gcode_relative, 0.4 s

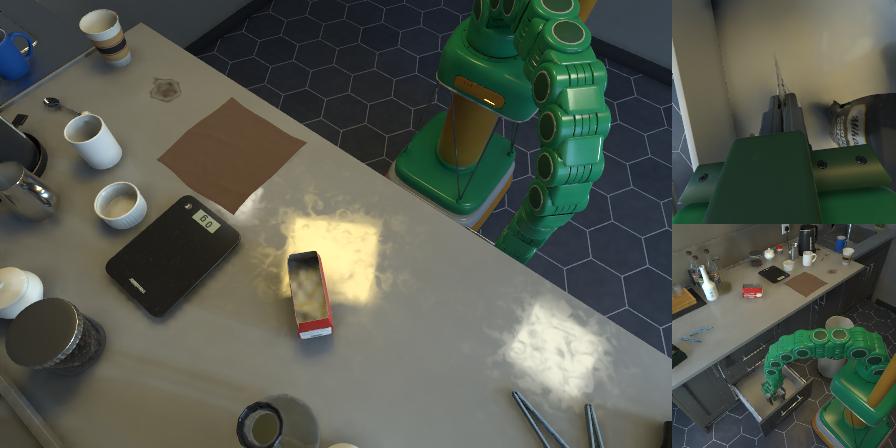R 575 356 379, 53 0 -85, 0 -100 0, 6. Camera 1120 305 1674, -37 -31 -88, -63 78 -1

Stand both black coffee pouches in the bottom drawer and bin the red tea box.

G91 G1 X0.0 Y0.0 Z0.0 A0.0 B0.0 C0.0 S46.5
